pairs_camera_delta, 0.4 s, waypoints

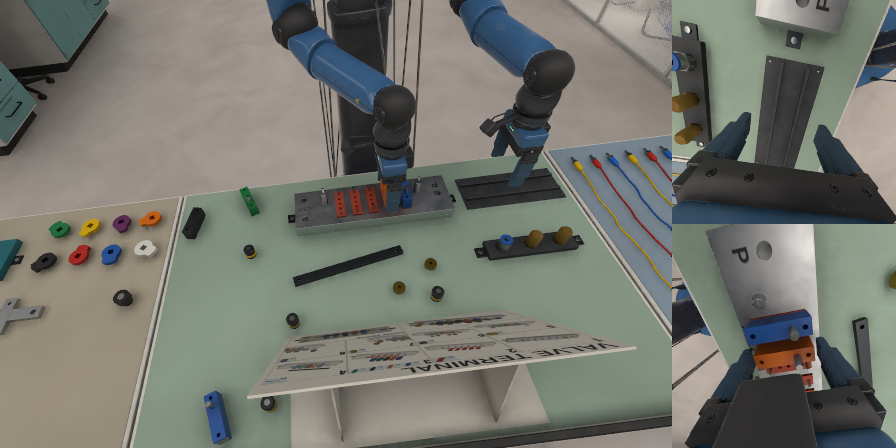R 121 -78 793, 7 59 80, 10 79 -60, 88. L 390 -132 776, 7 60 80, -10 -79 60, 88. Base. Camera 659, -7 -59 -80

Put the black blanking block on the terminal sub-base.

R: position x=-17 y=-14 z=-19 rotation rx=-0.1 ry=-0.2 rz=+0.2 grip=+4 | L: position x=+0 y=+0 z=+0 rotation rx=-0.1 ry=+0.0 rz=+0.0 | base forward=+0 left=+0 turn_left=+0.0
